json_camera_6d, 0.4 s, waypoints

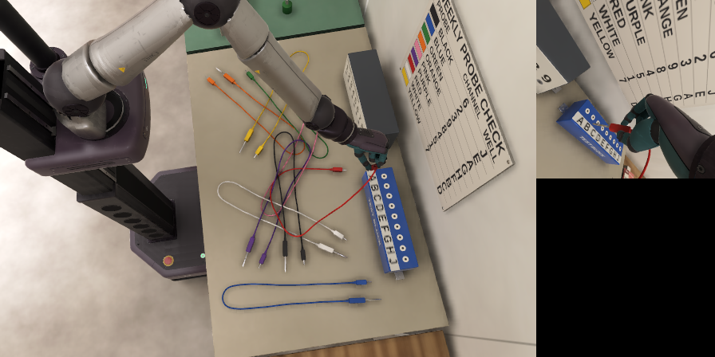R 269 -35 1021, 25 72 65, 97 -24 -11, 1, tips 15 36 124, 16 58 125, 7 45 63, -10 42 56, -22 42 51. Base. Camera 1168, -5 -33 -94
{"arm": {"position": [0.269, -0.035, 1.021], "rotation": [-0.077, -0.653, 0.753, 0.966, -0.236, -0.107], "gripper": 0.001, "thumb": [0.015, 0.036, 0.124], "index": [0.016, 0.058, 0.125], "middle": [0.007, 0.045, 0.063], "ring": [-0.010, 0.042, 0.056], "little": [-0.022, 0.042, 0.051]}, "base": [0.000, 0.000, 0.000]}

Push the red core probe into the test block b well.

{"arm": {"position": [0.300, -0.034, 1.020], "rotation": [-0.307, -0.327, 0.894, 0.861, -0.495, 0.115], "gripper": 0.000, "thumb": [0.018, 0.061, 0.113], "index": [0.021, 0.034, 0.114], "middle": [0.007, 0.045, 0.063], "ring": [-0.010, 0.042, 0.056], "little": [-0.021, 0.041, 0.052]}, "base": [0.000, 0.000, 0.000]}
